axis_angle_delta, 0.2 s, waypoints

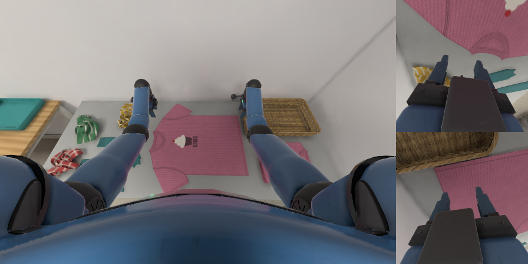R 672 -301 986, 0 0 -100, -100 0 0, 60. L 673 305 987, 1 0 -100, -100 0 -1, 60. Base. Head 0 60. Camera 97 0 1709, 50 0 -87, 0 -100 0

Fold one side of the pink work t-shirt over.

right position: 0.0 0.0 -0.4
left position: 0.0 0.0 -0.4
base: 0.0 0.0 0.0
